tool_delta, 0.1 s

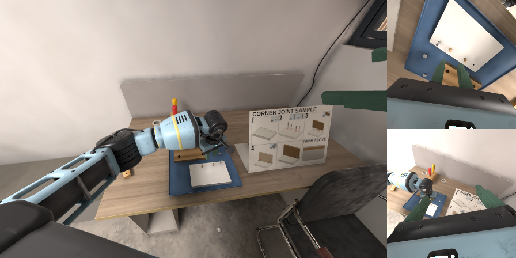R 267 71 213, -29 40 87, 79 -42 46, 110. L 80 489 375, 2 100 9, -88 6 -48, 30. Base. Camera 580, 0 66 76, 100 0 0

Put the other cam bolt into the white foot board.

R500500500500500500500 L468549499507494490500 B500500500
